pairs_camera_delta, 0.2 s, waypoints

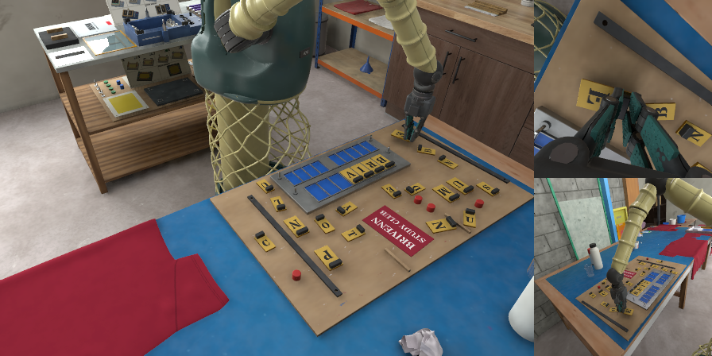R 508 -155 1429, 0 77 64, 79 39 -48, 11. Base. Camera 845, 0 -77 -64

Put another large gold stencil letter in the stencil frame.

position x=-26 y=+2 z=-31 rotation rx=-0.5 ry=+1.5 rz=+1.3 grip=-11 | base forward=+0 left=+0 turn_left=+0.0
